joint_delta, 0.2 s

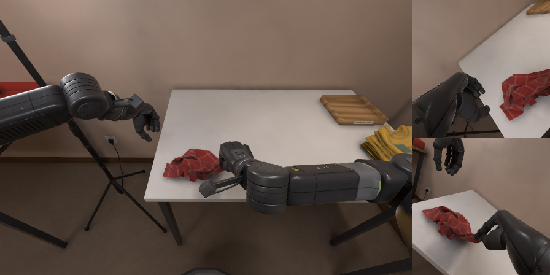R joints 72 38 -85 137 17 -88 85, 416 -51 913, 30 11 -95, 93 18 31, 0, tips 9 53 120, 21 46 124, 4 63 123, -13 52 122, -27 54 109. L joints 97 56 -90 112 72 -58 50, 503 171 962, -5 -17 -98, -97 26 0, 29, tips 15 -25 124, 21 -69 125, 4 -69 126, -12 -70 122, -28 -72 109. Torso joints 259. Base. Head 0 42. Camera 110 1 1349, 69 0 -72, 0 -100 0

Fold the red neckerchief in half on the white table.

R500500500500500499500500t511528482i498479489m500495498r500500500l500500500 L500500500500500500500501t500500500i500500500m500500500r500500500l500500500 B500500500 E499500
